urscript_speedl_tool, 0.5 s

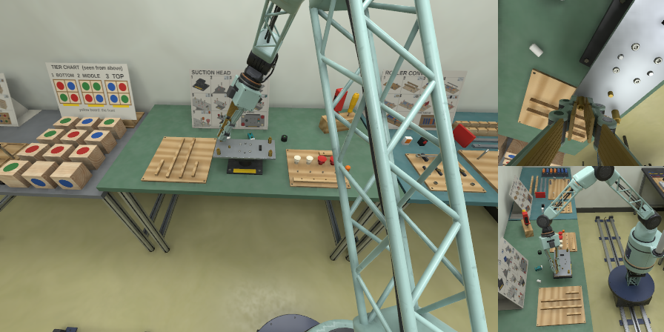R -114 552 723, -48 87 -15, 30 0 -95, 14. Camera 673, 0 72 69, 100 0 0

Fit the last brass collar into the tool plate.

speedl(in_tool([0.003, 0.000, 0.004, 0.00, 0.00, 0.00]), a=5)
rq_move(239)
